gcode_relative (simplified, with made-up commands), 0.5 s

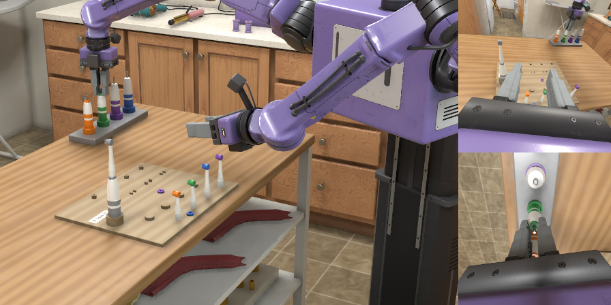R 348 -770 126, 0 0 -100, -62 78 0, 15. L 489 -97 242, 15 -96 -25, -99 -15 -1, 42. Base. Camera 1300 1019 742, -57 -73 -37, -79 62 0

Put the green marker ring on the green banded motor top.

T1 G91 G1 X-0.2 Y0.2 Z0.4 A0.0 B0.0 C0.0 S28.1
